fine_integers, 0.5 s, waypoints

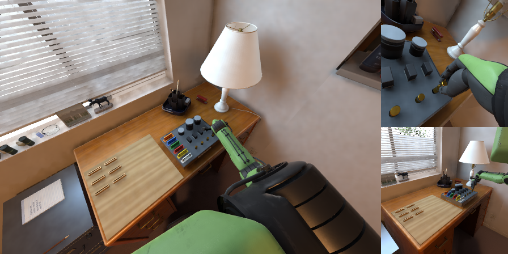R 522 -429 101, 4 -3 -100, 77 -64 5, 7, tips 14 36 125, 24 58 126, 6 58 125, -10 43 56. Base. Head -28 52. Camera 117 -36 842, 54 -29 -79, -47 -88 0
52162,-42864,10124,28010,13111,372,696,1417,3624,12471,2417,5796,12577,626,5843,12488,-1003,4313,5569,0,0,0,-4878,9067

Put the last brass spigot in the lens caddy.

52090,-42923,9354,28062,13062,381,0,1718,5178,11962,2190,4832,12218,602,5265,12222,-1002,4321,5570,0,0,-4,-4854,9068
